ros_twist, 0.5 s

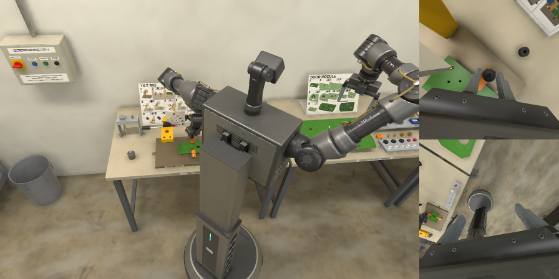R 408 -285 652, 0 0 -100, 0 -100 0, 110. L 256 505 74, 10 33 -94, 96 -28 1, 34. Base. Camera -694 -361 1341, 56 42 -71, 63 -78 3

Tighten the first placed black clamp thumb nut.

right_twist: {linear: {x: 0.000, y: 0.000, z: 0.000}, angular: {x: 0.00, y: 0.00, z: 0.00}}
right_gripper: {position: 0.110}
left_twist: {linear: {x: 0.002, y: 0.001, z: 0.000}, angular: {x: 0.00, y: 0.00, z: 1.30}}
left_gripper: {position: 0.036}
cmd_vel: {linear: {x: 0.000, y: 0.000}, angular: {z: -0.002}}
